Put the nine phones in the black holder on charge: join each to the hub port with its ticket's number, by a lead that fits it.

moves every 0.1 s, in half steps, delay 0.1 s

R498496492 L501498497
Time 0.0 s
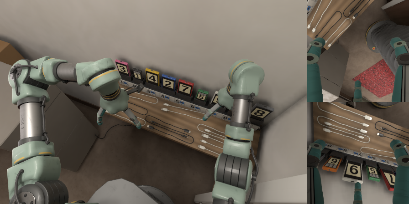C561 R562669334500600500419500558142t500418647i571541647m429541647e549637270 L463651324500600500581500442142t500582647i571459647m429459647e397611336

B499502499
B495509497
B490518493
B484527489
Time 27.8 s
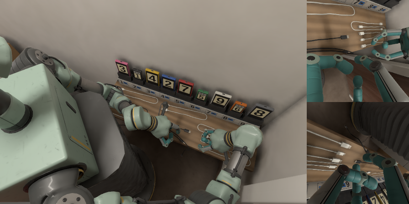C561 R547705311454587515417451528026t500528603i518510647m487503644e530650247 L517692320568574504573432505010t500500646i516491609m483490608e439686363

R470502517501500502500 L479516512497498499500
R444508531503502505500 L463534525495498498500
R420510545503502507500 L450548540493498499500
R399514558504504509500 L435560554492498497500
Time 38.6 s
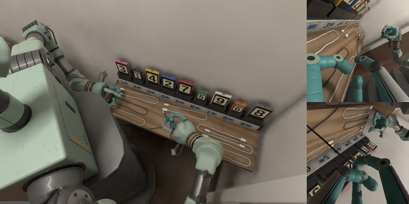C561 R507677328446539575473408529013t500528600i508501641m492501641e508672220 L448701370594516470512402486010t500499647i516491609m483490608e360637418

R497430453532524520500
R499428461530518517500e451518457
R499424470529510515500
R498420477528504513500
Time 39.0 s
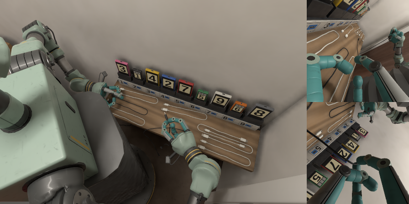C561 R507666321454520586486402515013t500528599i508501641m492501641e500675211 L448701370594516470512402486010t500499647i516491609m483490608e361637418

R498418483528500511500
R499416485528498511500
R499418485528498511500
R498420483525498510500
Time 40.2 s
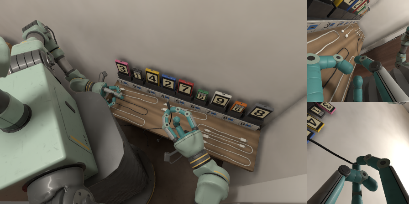C561 R507628316453489587499401486013t500528599i508501641m492501641e505671212 L448701370594516470512402486010t500499647i516491609m483490608e361637418

R501430497502500499500
R501432497503500501500
R500436496
R500444496
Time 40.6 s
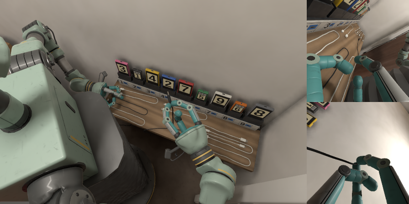C561 R508618316453488587499401486013t500528600i508501641m492501641e511666213 L448701370594516470512402486010t500499647i516491609m483490608e360637418

R500456496
R500470496
R499482498
hold
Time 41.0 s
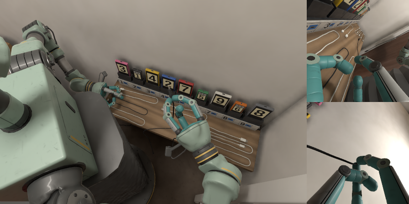C561 R508611315453488587499401486013t500528599i508501641m492501641e515662214 L448701370594516470512402486010t500499647i516491609m483490608e360637418

hold
hold
R498498496
hold
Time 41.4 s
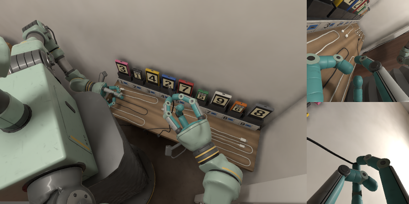C561 R508611316453488587499401485013t500528599i508501641m492501641e515662214 L448701370594516470512402486010t500499647i516491609m483490608e360637418

hold
hold
hold
hold
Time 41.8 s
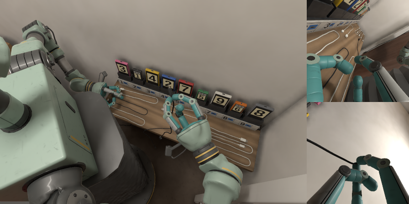C561 R508611315453488587499401485013t500528600i508501641m492501641e515662214 L448701370594516470512402486010t500499647i516491609m483490608e360637418

hold
hold
hold
hold
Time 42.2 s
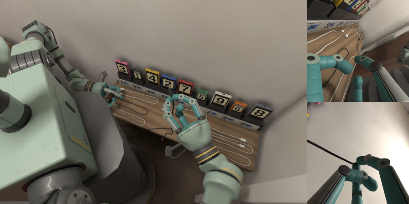C561 R508611315453488587499401485013t500528599i508501641m492501641e515662214 L448701370594516470512402486010t500499647i516491609m483490608e361637418

hold
hold
hold
hold
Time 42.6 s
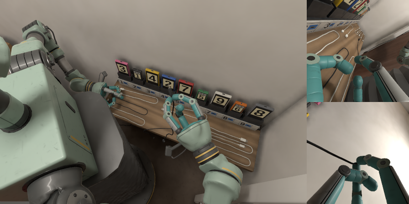C561 R508611315453488587499401485013t500528600i508501641m492501641e515662214 L448701370594516470512402486010t500499647i516491609m483490608e361637418

hold
hold
hold
hold
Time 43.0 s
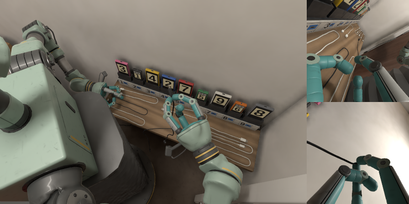C561 R508611315453488587499401485013t500528599i508501641m492501641e515662214 L448701370594516470512402486010t500499647i516491609m483490608e360637418

hold
hold
hold
hold
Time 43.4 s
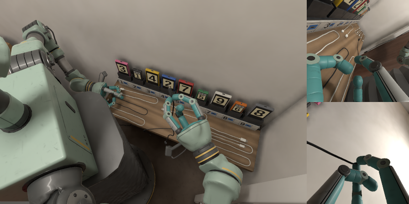C561 R508611315453488587499401485013t500528599i508501641m492501641e515662214 L448701370594516470512402486010t500499647i516491609m483490608e360637418

hold
hold
hold
hold
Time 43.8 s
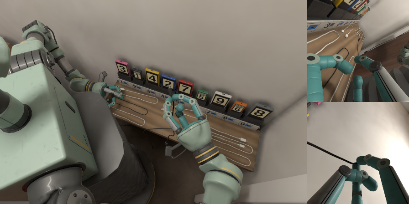C561 R508611315453488587499401485013t500528600i508501641m492501641e515662214 L448701370594516470512402486010t500499647i516491609m483490608e360637418

hold
hold
hold
hold
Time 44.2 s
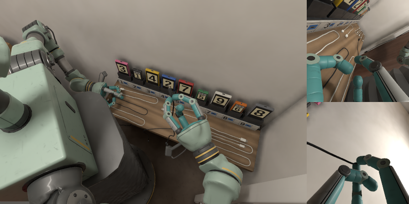C561 R508611315453488587499401485013t500528599i508501641m492501641e515662214 L448701370594516470512402486010t500499647i516491609m483490608e360637418

hold
hold
hold
hold
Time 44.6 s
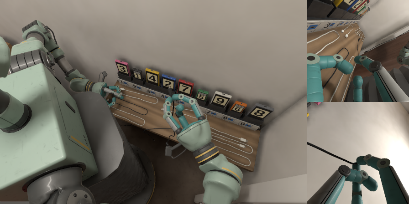C561 R508611315453488587499401485013t500528600i508501641m492501641e515662214 L448701370594516470512402486010t500499647i516491609m483490608e360637418

hold
hold
hold
hold
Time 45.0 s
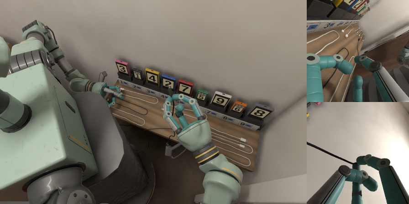C561 R508611315453488587499401485013t500528599i508501641m492501641e515662214 L448701370594516470512402486010t500499647i516491609m483490608e361637418

hold
hold
hold
hold
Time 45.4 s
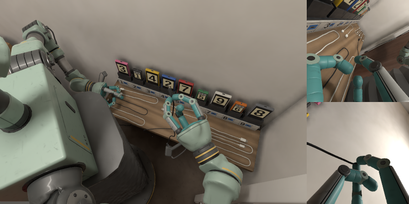C561 R508611315453488587499401485013t500528599i508501641m492501641e515662214 L448701370594516470512402486010t500499647i516491609m483490608e360637418

hold
hold
hold
hold
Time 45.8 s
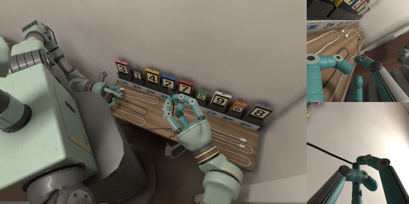C561 R508611315453488587499401485013t500528600i508501641m492501641e515662214 L448701370594516470512402486010t500499647i516491609m483490608e361637418

hold
hold
hold
hold
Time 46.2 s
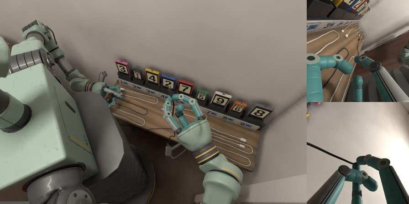C561 R508611315453488587499401485013t500528599i508501641m492501641e515662214 L448701370594516470512402486010t500499647i516491609m483490608e360637418

hold
hold
hold
hold
